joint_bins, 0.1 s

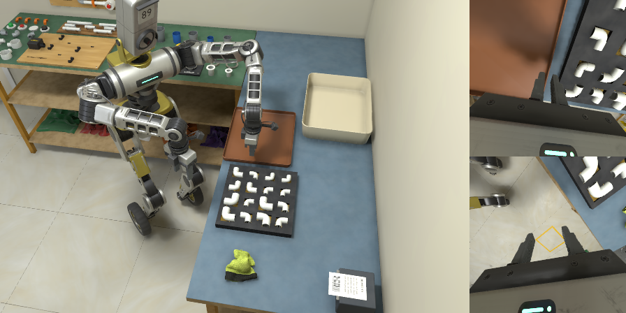R joints 118 17 -119 69 -58 82 -62, 534 -110 184, 0 0 -100, 97 26 0, 55. L joints 108 35 -121 82 -72 73 84, 519 215 75, 0 0 -100, 69 -72 0, 13. Torso joints 360. Base. Camera 1433 -513 1292, -56 39 -73, 59 81 -2

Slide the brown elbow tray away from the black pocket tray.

128 128 128 129 128 128 128 127 126 126 125 127 128 123 128 31 128 128 128 128
